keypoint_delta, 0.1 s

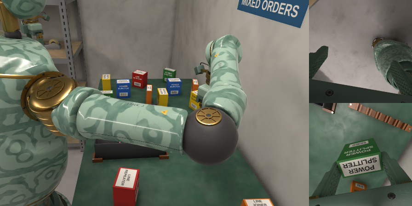R 187 367 553, 1 100 0, 76 0 65, 69. L -554 326 1055, 0 100 0, 75 0 -66, 110. Base. Camera 558, 2 49 87, 100 -5 0

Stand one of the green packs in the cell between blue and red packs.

R447499535493500517503501487 L500500500500500500500500500 B500500500
